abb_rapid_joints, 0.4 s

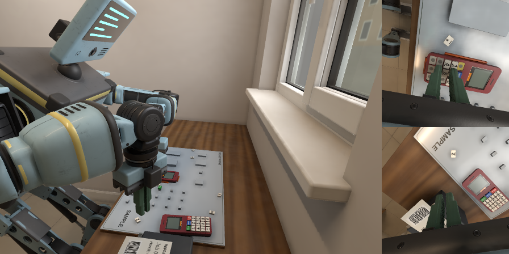R joints 134 59 -90 114 -82 96 -94, 477 -289 114, 0 0 -100, 52 86 0, 6. L joints 117 14 -84 109 84 -97 4, 417 -4 39, 0 0 -100, 100 -2 0, 14. Torso joints 282. Base. Camera 613 -682 460, -8 94 -34, 99 10 4
T_ROB_R: MoveAbsJ [134.4,59.1,-90.2,113.8,-82.1,95.5,-93.8], vmax, fine, tool0;
T_ROB_R: g_MoveTo 5.5;
T_ROB_L: MoveAbsJ [117.0,13.9,-83.7,109.3,84.1,-96.6,3.7], vmax, fine, tool0;
T_ROB_L: g_MoveTo 14.4;
Set_torso [281.5];
Set_base [0.0,0.0,0.0];

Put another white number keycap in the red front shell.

T_ROB_R: g_MoveTo 7.8;
T_ROB_L: MoveAbsJ [117.3,13.9,-83.3,109.4,84.5,-96.9,3.8], vmax, fine, tool0;
Set_base [0.0,-0.2,0.0];
